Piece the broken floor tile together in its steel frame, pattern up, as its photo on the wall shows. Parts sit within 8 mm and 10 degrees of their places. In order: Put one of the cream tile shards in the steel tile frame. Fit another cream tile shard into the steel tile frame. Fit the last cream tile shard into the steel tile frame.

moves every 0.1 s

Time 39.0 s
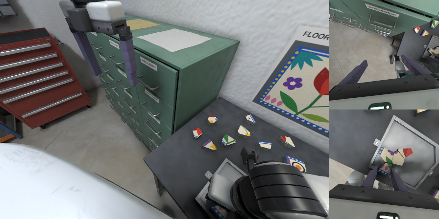C547 R540617258500600500588500453048e613556244 L462550329500600500591500459128e399486289

R499504500
R499504500
R500504500
R500504500
R500504500
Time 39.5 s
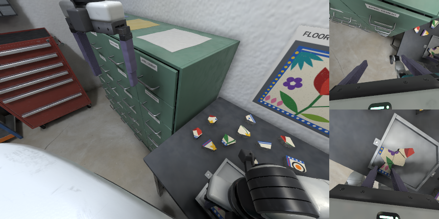C547 R539619258500600500588500453048e613557244 L462550329500600500591500459128e399487289

hold
hold
R500500500
hold
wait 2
R500500500500500500514
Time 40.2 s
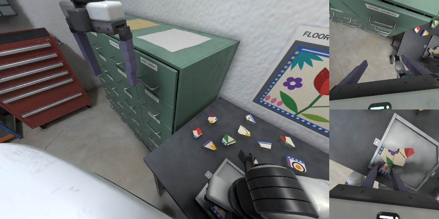C547 R539619258500600500588500453048e613557244 L462550329500600500591500459128e399487289

R500500500500500500509
hold
hold
hold
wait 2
R500497500
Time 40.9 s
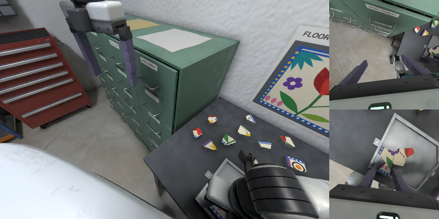C547 R539619258500600500588500453057e613557244 L462550329500600500591500459128e399486289

R500492500
R505488501500499500500
R513487502
R531491503500498500500
R549497504500496500500
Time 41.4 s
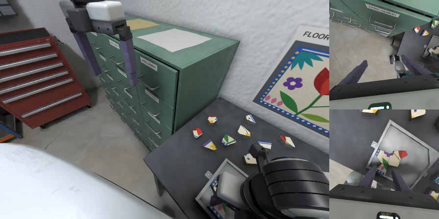C547 R546613258500600500589500455057e619553238 L462550329500600500591500459128e399487289

R560500504500495500500
R565500504500495499500
R566500501500495499500
R565500498500495499500
R564500493500495499500
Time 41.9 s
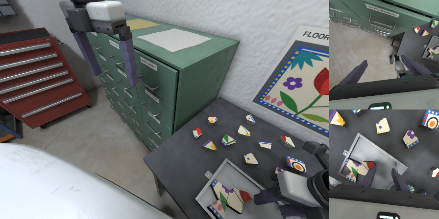C547 R581613260500600500593500463057e630545203 L462550329500600500591500459128e399487289

R562499489500495500500
R559500485500494500500
R557500481500494499500
R556500478500495499500
R554500475500495499500
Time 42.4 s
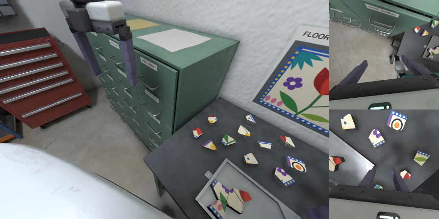C547 R613613251499600500596501473057e627538177 L462550329500600500591500459128e399487289

R548500475500495499500
R541500478500496499500
R527502485500497499500
R514505492
R505505497
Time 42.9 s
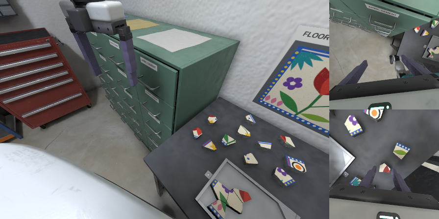C547 R632614241500600501598500479057e623535167 L462550329500600500591500459128e399487289

hold
hold
hold
hold
R500506500
R500511500
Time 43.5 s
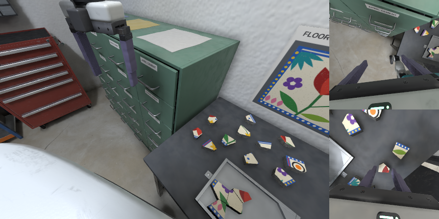C547 R632616241500600500598500479057e623535167 L462550329500600500591500459128e399486289

R500513501
R500511500
R500507500500501500500
hold
hold
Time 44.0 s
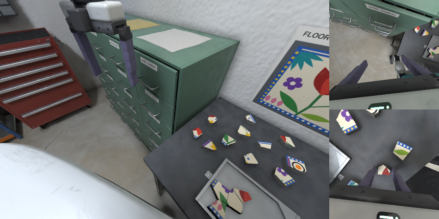C547 R632620241500600500598500478057e624535168 L462550329500600500591500459128e399486289

hold
R500500500500500500460
R500500500500500500460
R500500500500500500460
R500500500500500500460
R500500500500500500490
R500500500500500500490
R500496500500500500490
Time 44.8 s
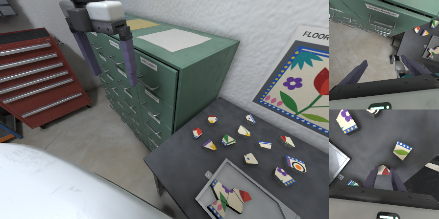C547 R632620241500600500598500478044e624535168 L462550329500600500591500459128e399486289

R500490500
R498483501
R494476503
R482478509499501500500
R466488518499502500500
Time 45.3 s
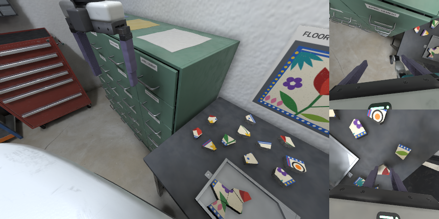C547 R626611244501600500597499477044e624535168 L462550329500600500591500459128e399487289

R451497525500503500500
R442500529500504501500e513511537
R438500531500504501500e513511549
R437500532500504501500e510512558
R437500531500504501500e506511563
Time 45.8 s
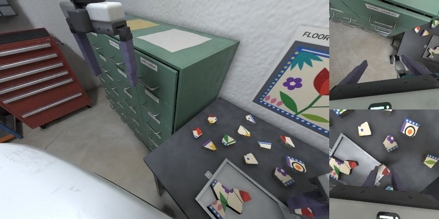C547 R594611260500600499595499470044e630541191 L462550329500600500591500459128e399487289

R437500531501504501500
R441500530501504500500
R445500527500504500500
R458502521500503501500
R476506512
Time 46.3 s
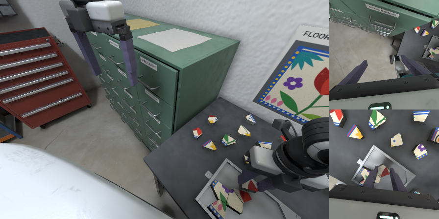C547 R566611274501600499593499464044e625547226 L462550329500600500591500459128e399486289

R490507505501501501500
hold
hold
hold
hold
R501501501
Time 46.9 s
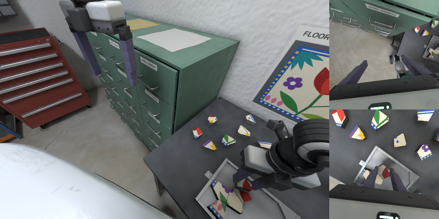C547 R565613274500600500593500464044e624548228 L462550329500600500591500459128e399486289

R501503501500501500500
R500505500
R500505500
R500505500
R500505500
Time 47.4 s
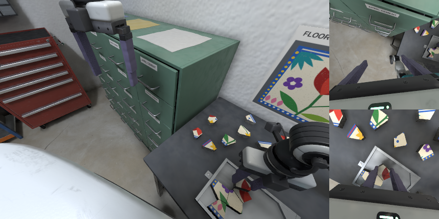C547 R565615275500600500593500463044e624549228 L462550329500600500591500459128e399486289

R500506500
R500506499
R500505499
R500505500
R500506500
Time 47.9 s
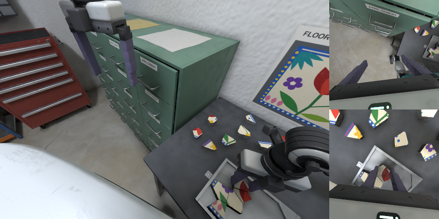C547 R565618274500600500593500463044e624551228 L462550329500600500591500459128e399486289

hold
R500501500
R500500500
hold
R500500500500500500514
R500500500500500500509
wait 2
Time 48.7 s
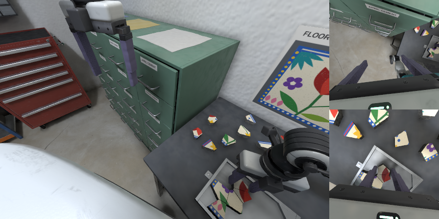C547 R565619274500600500593500463058e624551228 L462550329500600500591500459128e399486289

hold
R500496500
R500491500
R498487504500501500500
R494486511500504500500
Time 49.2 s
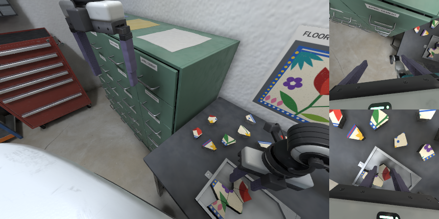C547 R564615276500600500592500462053e624550228 L462550329500600500591500459128e399486289

R486490526500508500500e488496528
R478496542499511500500e478497543
R473500553499514500500
R470500557500515500500
R469500559501516500500
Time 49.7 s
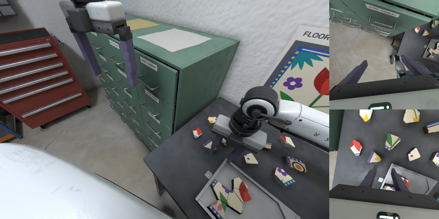C547 R551613301500600498581499441053e610549250 L462550329500600500591500459128e399486289

R468500560502516500500
R470500557502515500500
R474500551502513500500
R481502537502510500500
R490505520502506500500
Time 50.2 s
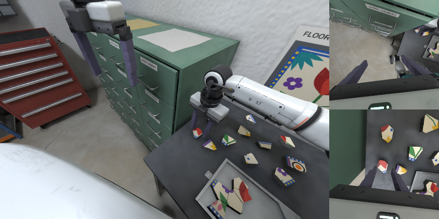C547 R538614326500600499564499424053e587549269 L462550329500600500591500459128e399486289

R497505509501503500500
R500503503501501500500
R500501501
hold
hold
R500503500
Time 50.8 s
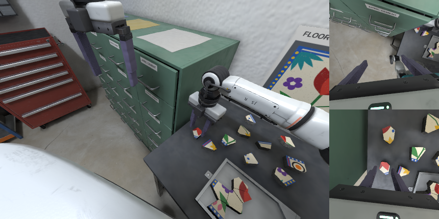C547 R537615327500600500563500423053e585549269 L462550329500600500591500459128e399486289

R500508500
R500511500
R500511500
R500508500
hold
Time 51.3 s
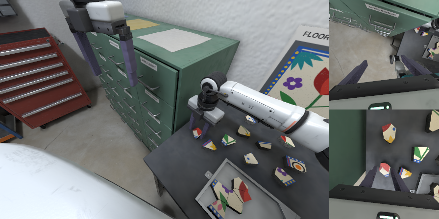C547 R537620327500600500563500423053e585551269 L462550329500600500591500459128e399486289

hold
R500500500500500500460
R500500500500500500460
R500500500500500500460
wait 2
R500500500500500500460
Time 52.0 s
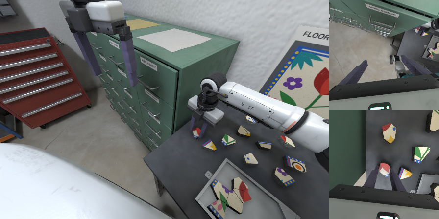C547 R537620327500600500563500423041e585551269 L462550329500600500591500459128e399486289

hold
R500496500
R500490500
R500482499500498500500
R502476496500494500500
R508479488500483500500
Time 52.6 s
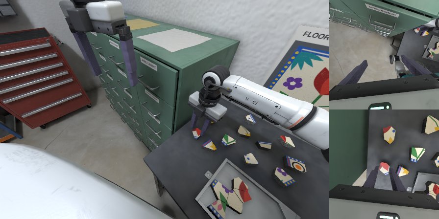C547 R537613326500600500566500425042e586548269 L462550329500600500591500459128e399486289

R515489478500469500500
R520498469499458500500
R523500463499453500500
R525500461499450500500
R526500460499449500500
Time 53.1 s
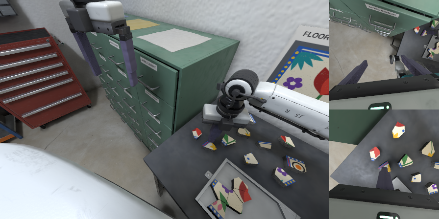C547 R548610310500600501600500493000e603546258 L462550329500600500591500459128e399487289

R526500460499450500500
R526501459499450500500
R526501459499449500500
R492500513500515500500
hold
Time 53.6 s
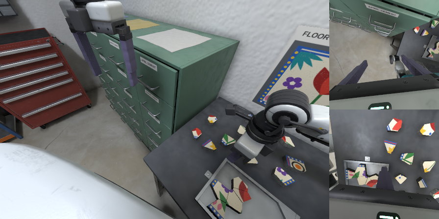C546 R558610296500600502585499552000e615546246 L462549330500600500591500459128e398487290

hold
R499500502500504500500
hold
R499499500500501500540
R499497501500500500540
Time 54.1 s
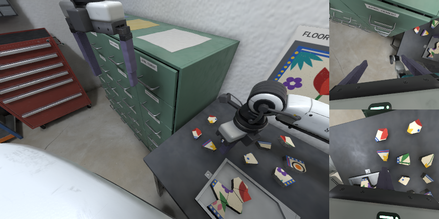C547 R555610300500600501593499536000e612546250 L462550329500600500591500459128e399486289

R500494500500500501540
R500494500500500501540
R500495501500500500540
R500497501500500500534
hold
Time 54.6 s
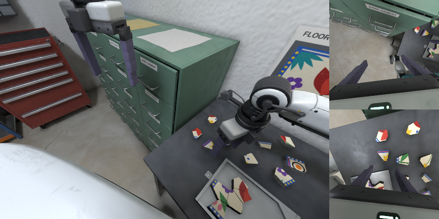C547 R555607300499600501593500536084e612545250 L462550329500600500591500459128e399486289

hold
R498500503500505500469
R494500508500512500500
R487500519499525500500
R480500530499539500500
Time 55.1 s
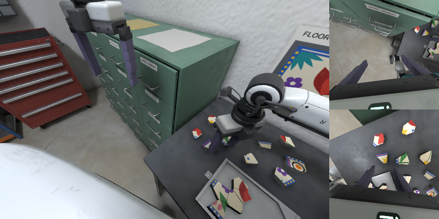C547 R552607304499600501599501517057e608545254 L462550329500600500591500459128e399486289

R475500537500546500500
R473502540500549500500
R474510538500547500500
R478517532501542500500
R486518521501529500500
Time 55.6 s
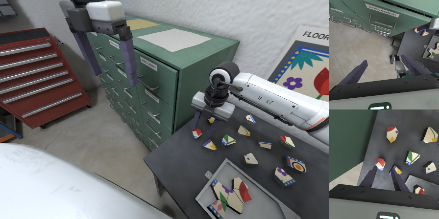C547 R539611324500600499577500436054e589547268 L462550329500600500591500459128e399486289

R493514511501515500500
hold
R500502501501501500500
hold
R500500500
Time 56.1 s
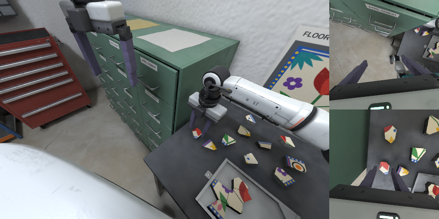C547 R537615326500600500567500426054e586549269 L462550329500600500591500459128e399486289

R500501500
R500505500
R500509500
R500511500
R500511500
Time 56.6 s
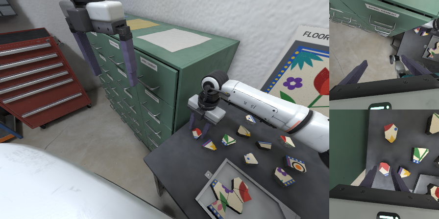C547 R537619326500600500567500426054e586551269 L462550329500600500591500459128e399486289

R500507500
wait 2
R500500500500500500460
R500500500500500500460
R500500500500500500460
hold
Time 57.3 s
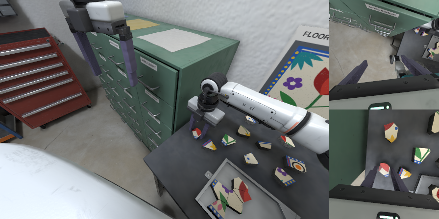C547 R537620326499600500567501426041e585552269 L462550329500600500591500459128e399486289

R500500500500500500460
R500500500500500500490
R500499500500500500490
R500494500500500500490
R500487500
R502479498500497500500
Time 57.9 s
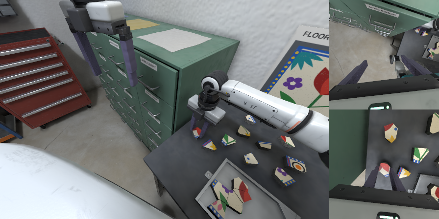C547 R537617326500600500567501426040e586550269 L462550329500600500591500459128e399486289

R504475495500492500500
R509481485500479500500
R516491475500465500500
R522498466499457500500
R525500462499453500500
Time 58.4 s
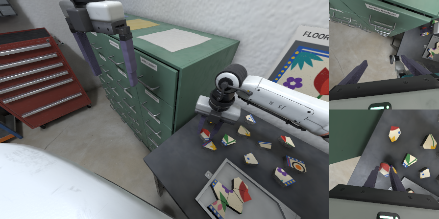C547 R543609316500600501594501466040e597546263 L462550329500600500591500459128e399487289

R526501460499450500500
R526501460499450499500
R526500460499450499500
R526500459499450500500
R526500459499450500500
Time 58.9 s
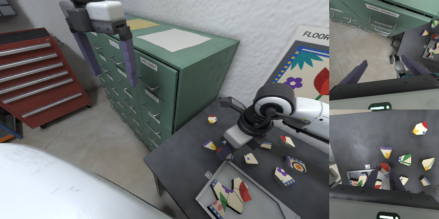C547 R558609294500600501582500557040e615545245 L462550329500600500591500459128e399487289

R526501460499450500500
R526501460499451500500
R525501461499451500500
R523501464499453499500e516492459
R520501469499459499500
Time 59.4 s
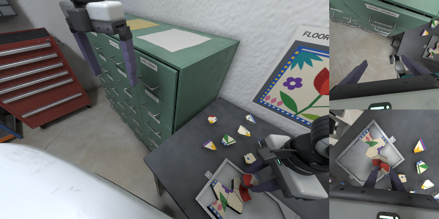C547 R571610273500600501504499600040e627543222 L462550329500600500591500459128e399487289

R512504481500472500500
R506507490499485500500
hold
hold
R500500500
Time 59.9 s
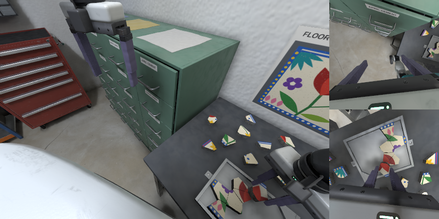C547 R575612268500600500477500597040e629543215 L462550329500600500591500459128e399487289

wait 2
R501501500
R502502500
R502504500
R501505500
R500505500
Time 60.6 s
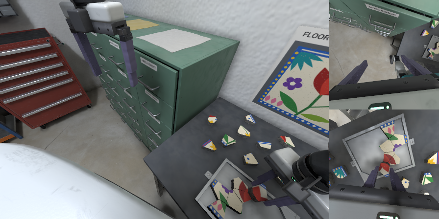C547 R576614267500600500477500597040e629544214 L462550329500600500591500459128e399487289

R499504500
R499504499
R499505499
R499505499
R500504500
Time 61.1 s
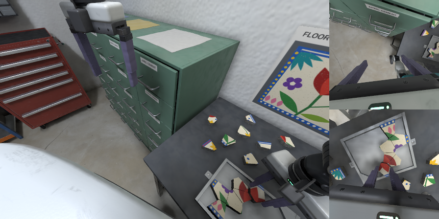C547 R575616267500600500477500597040e629545214 L462550329500600500591500459128e399487289

R500503501501500500500
R500504501
R500504501
R500504501
hold
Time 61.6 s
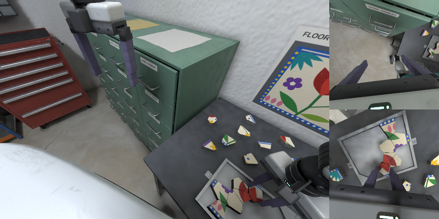C547 R575619268500600501477499597040e629546214 L462550329500600500591500459128e399487289

hold
hold
R500500500500500500517
hold
hold
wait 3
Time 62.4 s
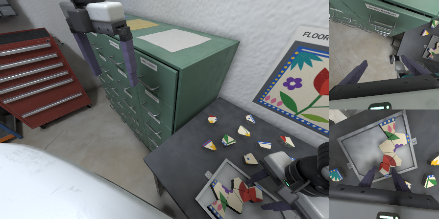C547 R575619268500600501477499597057e629546214 L462550329500600500591500459128e399487289

R500497500
R500491500
R504487503500502500500
R511489508500505500500
R524493518500510500500
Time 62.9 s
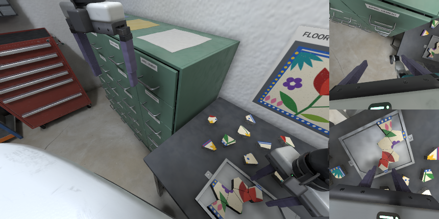C547 R579614270500600501482499598057e629544214 L462550329500600500591500459128e399487289

R538497530499516500500
R548499539499519500500
R552500542500520500500
R554500543501521500500e497497515
R555500544501521499500
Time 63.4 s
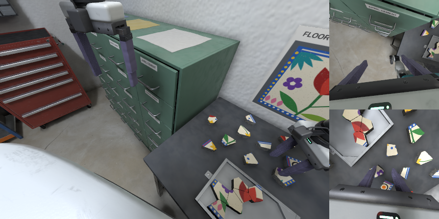C547 R606613292499600500519501598057e628543219 L462550329500600500591500459128e399486289

R556500545501521499500
R555500544501521499500
R551500541501520499500
R545500537501518498500
R536501529501514498500
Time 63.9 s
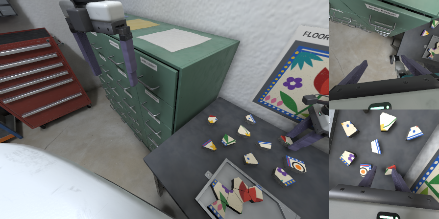C547 R632613313498600499553501585057e620543237 L462550329500600500591500459128e399486289

R522504518501509498500
R511506509501505498500
R504504504
hold
hold
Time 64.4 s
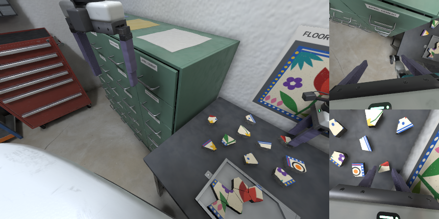C547 R637615316500600500559500581057e616544244 L462550329500600500591500459128e399486289

hold
R500505501500501500500
R500510501
R500512500500501500500
R500511500
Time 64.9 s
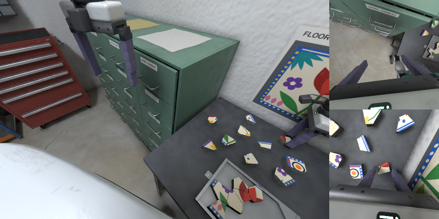C547 R637619317500600500560500580057e616545245 L462550329500600500591500459128e399486289

R500507500
hold
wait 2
R500500500500500500460
R500500500500500500460
R500500500500500500460
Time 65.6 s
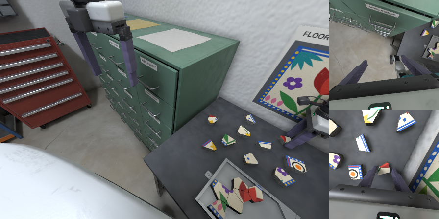C547 R637620317500600500560500580051e616546245 L462550329500600500591500459128e399486289

R500500500500500500460
R500500500500500500490
R500500500500500500490
R500497500500500500490
R500492500
R499484499
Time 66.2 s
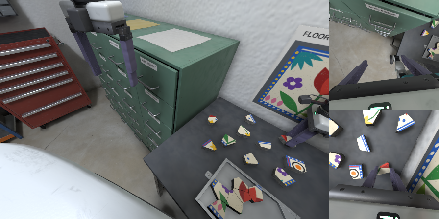C547 R637618317500600500560500580045e616545245 L462550329500600500591500459128e399486289

R497476498500502500500
R489477491500507500500
R477486481500514500500
R466495471500519501500
R456499463500523501500
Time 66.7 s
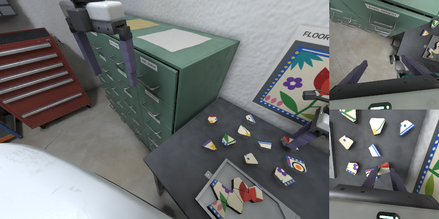C547 R625610307501600501577499564045e623542233 L462550329500600500591500459128e399487289

R451500459499525501500
R449500458499526502500e511498468
R449500458499526502500
R449500458499526502500
R449501458499526501500
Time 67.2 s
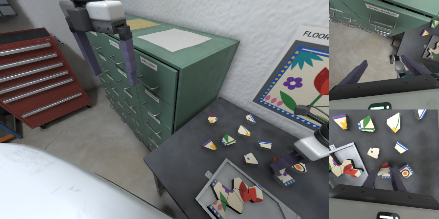C547 R598610284501600501598499521044e629542216 L462550329500600500591500459128e399486289

R449501458499526501500
R449501458499525501500
R449501459499525501500
R453500462499525501500
R458500466499523502500e498503508
